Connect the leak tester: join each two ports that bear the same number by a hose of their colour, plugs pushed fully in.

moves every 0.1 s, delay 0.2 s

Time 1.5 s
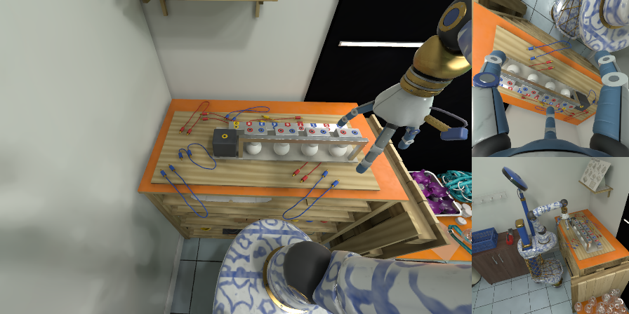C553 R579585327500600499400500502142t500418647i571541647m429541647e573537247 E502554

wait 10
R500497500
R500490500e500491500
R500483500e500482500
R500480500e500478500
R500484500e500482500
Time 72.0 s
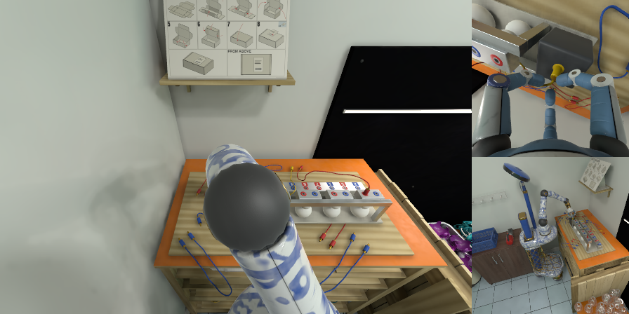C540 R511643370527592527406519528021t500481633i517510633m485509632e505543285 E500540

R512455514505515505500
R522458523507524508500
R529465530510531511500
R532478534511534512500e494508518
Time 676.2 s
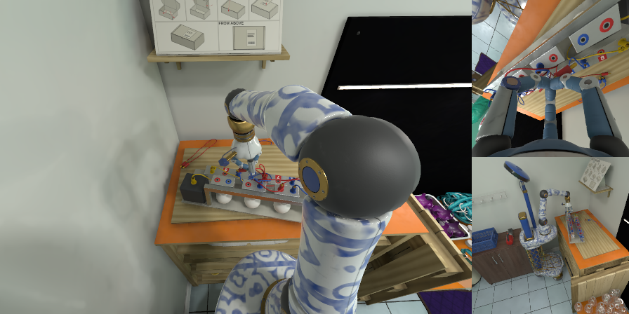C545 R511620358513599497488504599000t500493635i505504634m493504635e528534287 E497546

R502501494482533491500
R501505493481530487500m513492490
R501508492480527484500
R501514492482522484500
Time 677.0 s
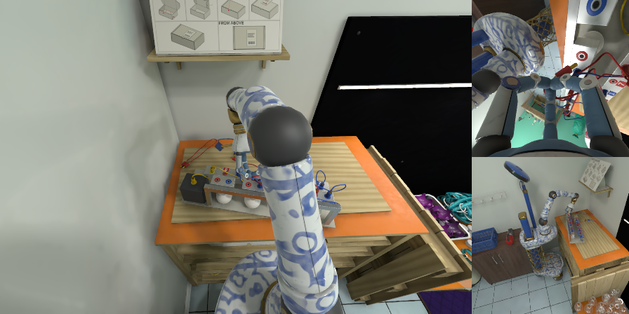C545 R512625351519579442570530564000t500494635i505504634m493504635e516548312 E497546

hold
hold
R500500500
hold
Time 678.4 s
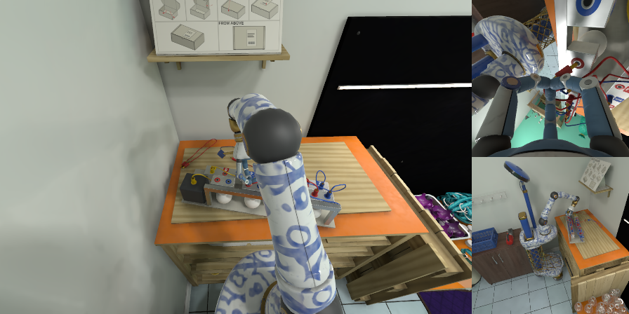C545 R513632351519579442571530564000t500493635i505504634m493504635e515550315 E497546

R500502501501500501500
R499502504502500501500
R498500505504500501500
R498498505505500501500m509495494
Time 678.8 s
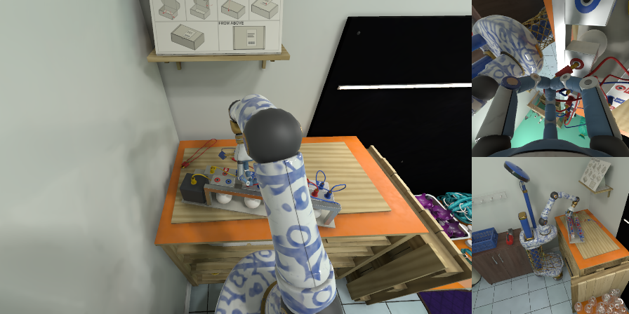C545 R514634351518580442571530564000t500493635i505504634m493504635e516550315 E497546

R498499506507500502500i492495494m510495493
R497498508508500503500t500509494i491494493m511495492
R497498508509500503500m512494491
R497499509510500503500t500510493i490493492m513494491
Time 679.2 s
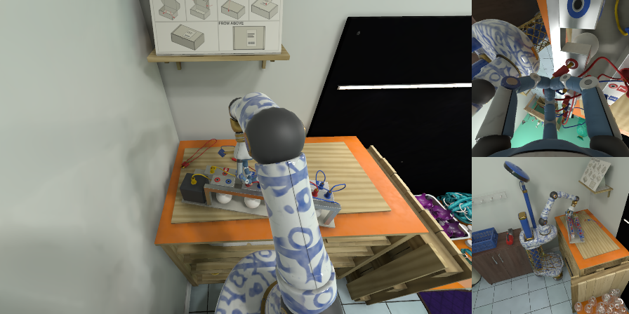C545 R513633354516585449570527566000t500493635i505504634m492503635e517547312 E497546

R497501509510500503500t500511492i489493491m514493490
R497501508509500503500
R498502505
R499502502
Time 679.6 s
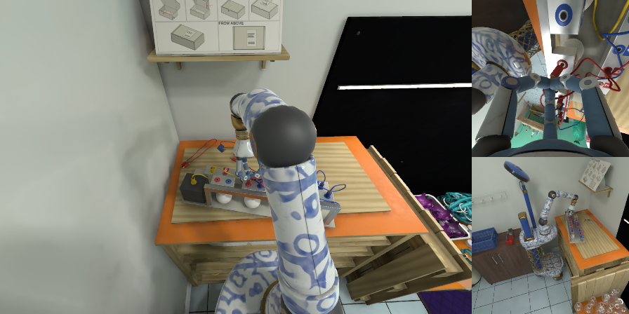C545 R511632358512591461569520570000t500493635i504504634m492504635e518544307 E497546

R500502501501500500500
hold
hold
hold
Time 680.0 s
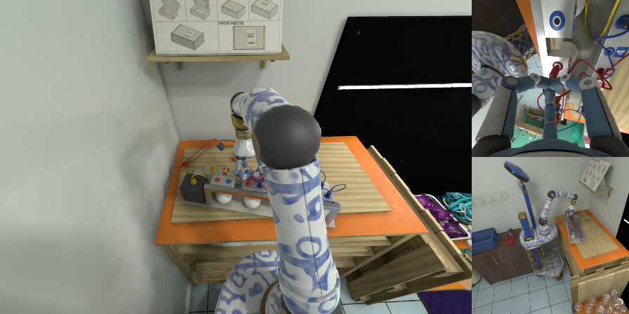C545 R511632358511593464569519570000t500493635i504504634m492504635e519544307 E497546

hold
R500504500
R500509501
R500512501
R500512499
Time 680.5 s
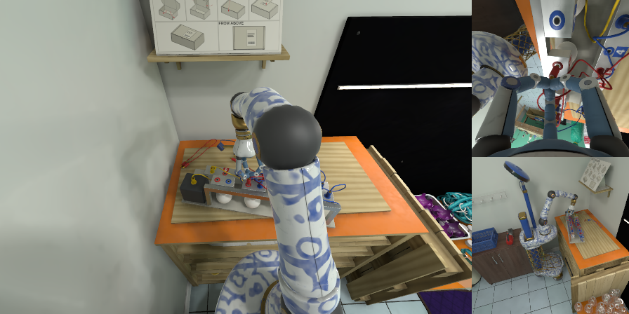C545 R511632359511593464568519570000t500493635i504504634m492504635e518544307 E497546

R500512498
R500513498t500509494i491493492m513493491
R501514499t500507496i495495495m509495494
R501510499i495495496m509495495
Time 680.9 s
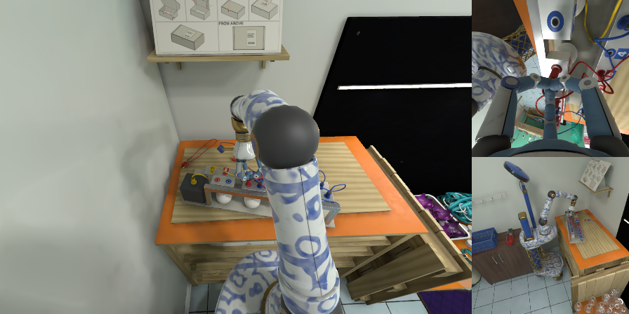C545 R511635358511593464569519570000t500493634i503504633m492504634e518544308 E497546

R500511500
R500512500
R500513500
hold
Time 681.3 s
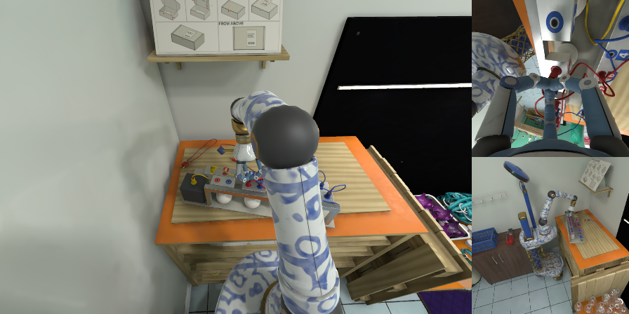C545 R511636358511593465568519570000t500493633i503503632m492503633e518544308 E497546

R500513501
hold
hold
R500504501
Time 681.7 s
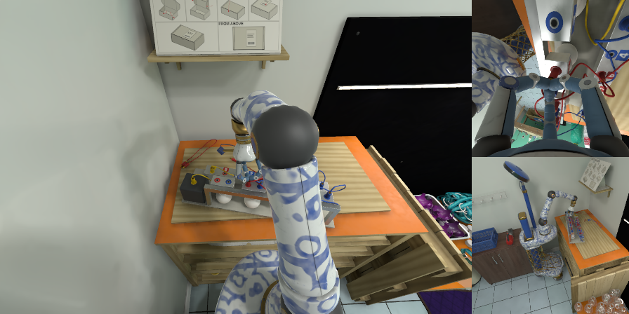C545 R511636358511593465568519570000t500492633i503503632m492503633e518544308 E497546

R500506501t500508497m509496496
R500505500t500503498i499498498m505498497
R501501499t500496499i506502499m498502498
R500500500t500490499i511505500m494505499
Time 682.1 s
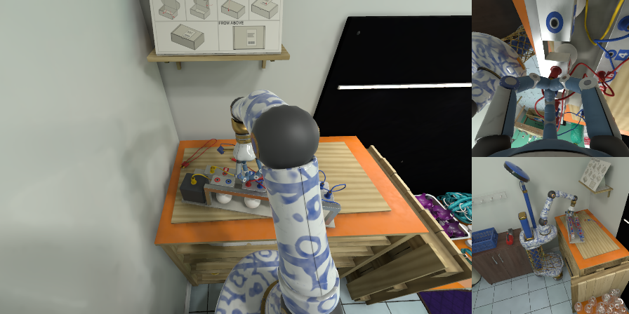C545 R511635358511593465568519570000t500493633i503504633m492504634e518544308 E497546

R500500500t500490500i512505501m493505500
R500499500i509504501m493505501
R500497501i504502501
R500490502i501501500
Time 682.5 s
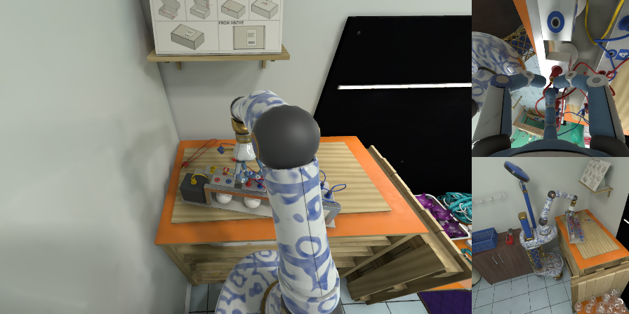C545 R511635358511593464569519570018t500483632i515508632m486508632e518544307 E497546

R499481504500501500500m499500500
R499469510502504500500m501499500
R498463519505509501500
R496473535509520502500
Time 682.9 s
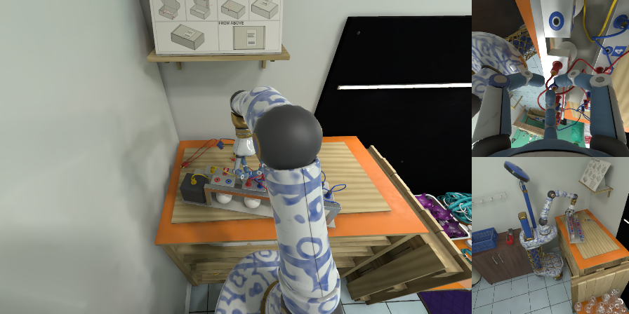C545 R511627360510593465570518569021t500482632i515509632m484509632e519543306 E497546

R495489550513530504500
R494499557514536506500
R495503558513537508500
R495505559512538510500
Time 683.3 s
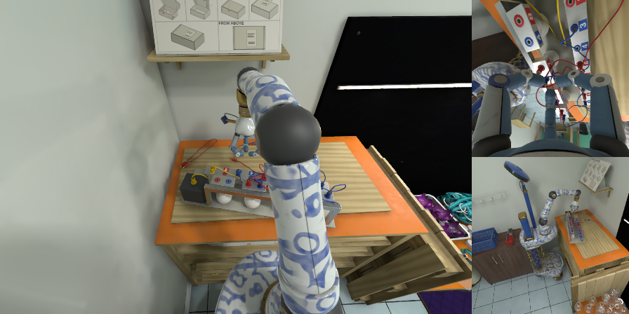C545 R508620380494598480591513538020t500482632i515509632m485509632e520547312 E497546

R495509559511537512500
R495518555509535513500
R496528550506532514500
R497541538504524512500
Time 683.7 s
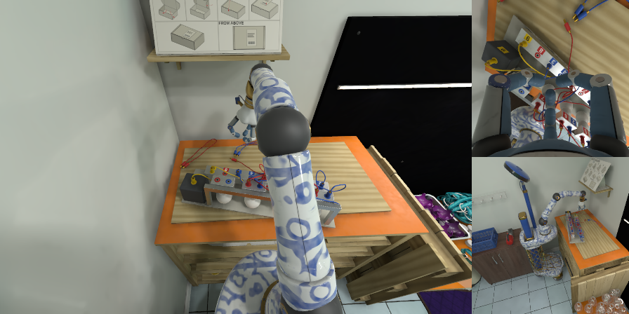C545 R504624405474596503596526488020t500482632i515509632m485509632e522555323 E497546

R498553525503515508500
R499559514503509505500
R499562509502506503500
R500560506501504502500
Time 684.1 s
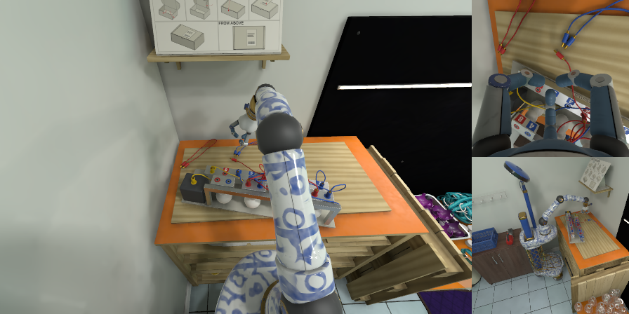C545 R503645418464592514586539466020t500482632i515509632m485509632e523564331 E497546

R500557504501503502500
R500548502501503502500
R501537501
R500523500
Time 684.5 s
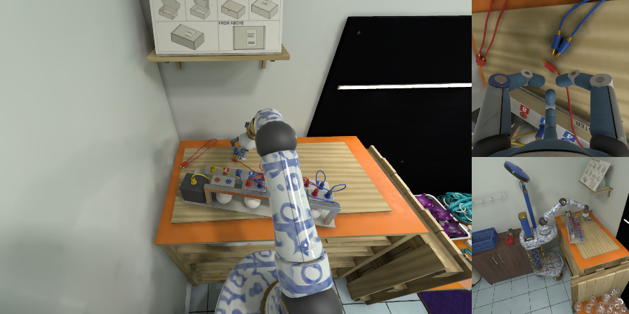C545 R503669420462591517582542462020t500482632i515509632m485509632e524573338 E497546

R500513499
R500506499
hold
R500500500
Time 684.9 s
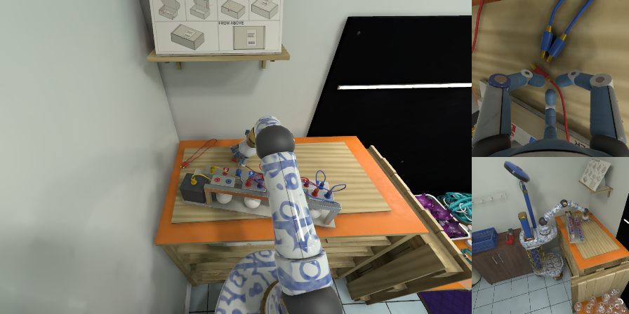C545 R503676420462591517582542462020t500482632i515509632m485509632e524576340 E497546

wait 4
R500501499
R499503498
R499504497
R498504496501500500500
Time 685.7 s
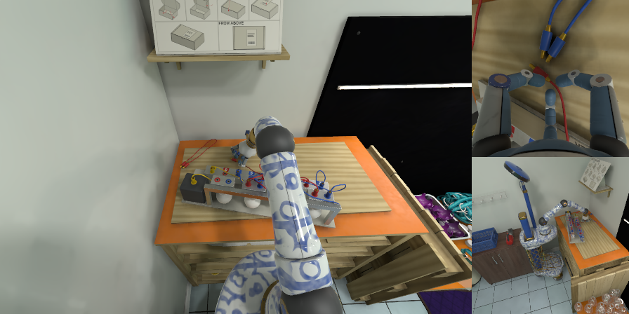C545 R502676420462591517582542462020t500482632i515509632m485509632e524576340 E497546

R499504497
R500504498
R500504500
R500504500
